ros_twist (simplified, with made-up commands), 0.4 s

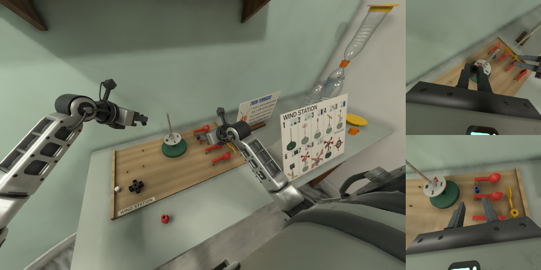R 517 -255 121, 75 14 -64, 18 -98 0, 39. L 603 -9 238, 48 -59 -65, -77 -63 0, 17. Base. Head -26 43. Camera 115 -36 548, 66 -32 -68, -43 -90 0

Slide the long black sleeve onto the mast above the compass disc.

right_twist: {linear: {x: 0.000, y: 0.000, z: 0.000}, angular: {x: 0.00, y: 0.00, z: 0.00}}
right_gripper: {position: 0.039}
left_twist: {linear: {x: 0.031, y: -0.189, z: 0.073}, angular: {x: 0.00, y: 0.00, z: 0.00}}
left_gripper: {position: 0.000}
cmd_vel: {linear: {x: 0.000, y: 0.000}, angular: {z: 0.000}}
head: {pan: 0.00, tilt: 0.00}
